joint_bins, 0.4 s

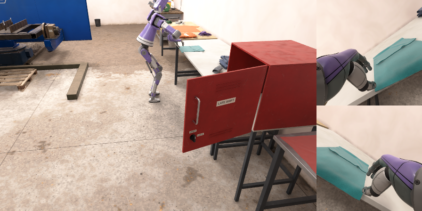R joints 85 47 -121 137 -24 -95 110, 388 -119 883, 47 0 -88, 88 0 47, 35, tips 15 22 125, 21 72 125, 4 72 125, -13 73 122. L joints 79 48 -114 137 -26 -94 106, 387 119 884, 47 0 -88, -88 0 -47, 35, tips 14 -22 124, 21 -72 125, 4 -72 125, -13 -73 122. Torso joints 460. Base. Camera -409 -3251 1742, 13 86 -50, 99 -15 0

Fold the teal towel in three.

127 128 127 130 126 125 127 95 128 128 128 128 128 128 128 128 128 128 128 128 127 128 127 130 125 126 128 94 128 128 128 128 128 128 128 128 128 128 128 128 128 129 128 128
